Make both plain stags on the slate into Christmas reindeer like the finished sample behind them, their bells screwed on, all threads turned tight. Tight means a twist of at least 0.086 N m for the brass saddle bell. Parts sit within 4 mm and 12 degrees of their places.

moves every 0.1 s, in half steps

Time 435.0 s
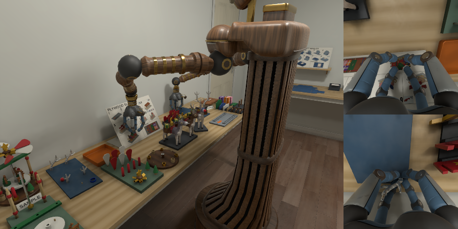C522 R512672736500600500401500489015t500482679i518500680m500517680r482500679e607563715 L433652578501600500502500400033t500527678i527500679m500474678r474500679e452533487

R502498499t500503500i499500499m500498499r506500500
Rt500502499i496500498m500495498r502500499
Rt500505497i492500496m500491495r506500496
Rt500507496i489500495m500489494r508500495
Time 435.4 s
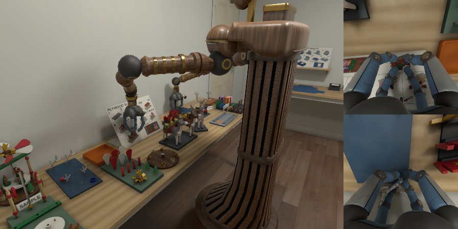C522 R512672736500600500401500489013t500483680i517500680m500516680r484500679e607563715 L433652578501600500502500400033t500527678i527500679m500474678r474500679e452533487

Rt500506497i491500496m500491495r506500496
R502488499
R502472499
R502450499t500505497
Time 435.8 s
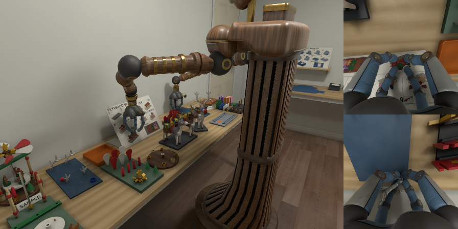C522 R512670736500600500401500489012t500484679i516500680m500515680r484500679e608562716 L433652578501600500502500400033t500527678i527500679m500474678r474500679e452533487

R502430499
R502412499t500506497r507499497e505452511
R502400499i491500495m501490495e503442512
R502392499t500507497i490500495r508499496e502444510
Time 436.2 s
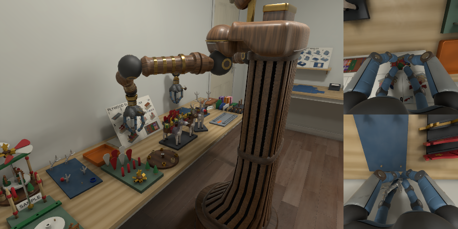C522 R512649736500600501401500489012t500484679i516500679m500515680r484500679e611551719 L433652578501600500502500400033t500527678i527500679m500474678r474500679e452533487

R504392498t500507496m501489494r509500495e501444508
R502392499e502446505
R502394499e499450503
R502392499i489501494r508499496e501448502
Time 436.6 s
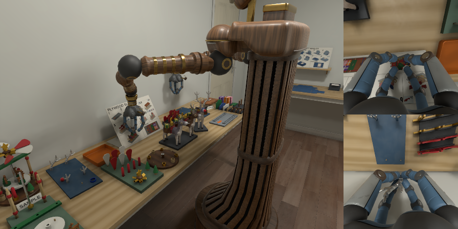C522 R512625736500600500401500489011t500484679i516499680m501515680r485501678e614538721 L433651578501600500502500400033t500527678i527500679m500474678r474500679e452533487

R502394499e496450500
R503396497e497448497
R503392492e494444496
R506402475e500452496
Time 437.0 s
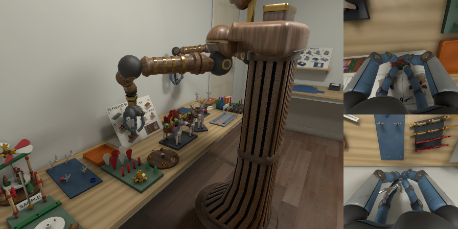C522 R512602734500600501401500489010t500484678i515499679m501514679r485501678e616525721 L433652578501600500502500400033t500527678i527500679m500474678r474500679e452534487

R512412453i490502495m499489495r508498496e503458497
R518438428e505468498
R520466408m498492496e508478499
R520486399e508484499
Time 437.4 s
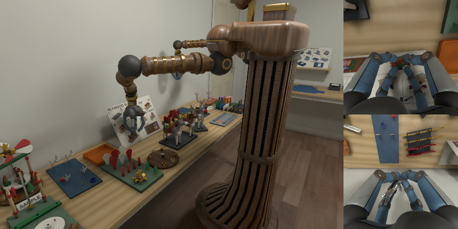C522 R515590717500600501401500489008t500485678i514500678m500513679r486500678e620516720 L433652578501600500502500400033t500527678i527500679m500474678r474500679e452533487

R521496396499502498500
R523500395
R522500394e490494498
R522500394e485490496
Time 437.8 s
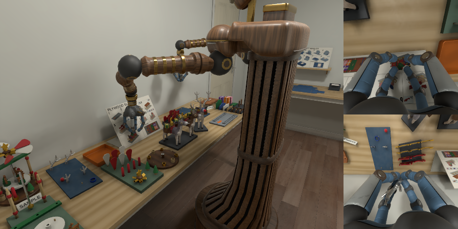C522 R520590697500600502400501490008t500485678i514500678m500513679r486500678e621513720 L433652578501600500502500400033t500527678i527500679m500474678r474500679e452533487

R522500394e480494496
R521502394499500498500e472498495
R521500394e466494493
R521500394e464494492
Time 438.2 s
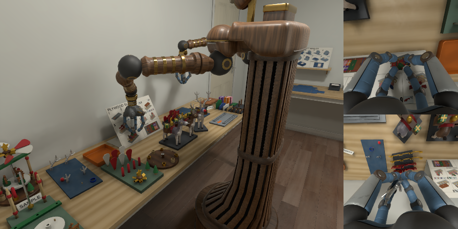C522 R524590674501600502400501490008t500485678i514500678m500513679r486500678e617510719 L433652578501600500502500400033t500527678i527500679m500474678r474500679e452534487

R523500395e460492489
R522500394
R522500394
R521500396m498492496r507497496
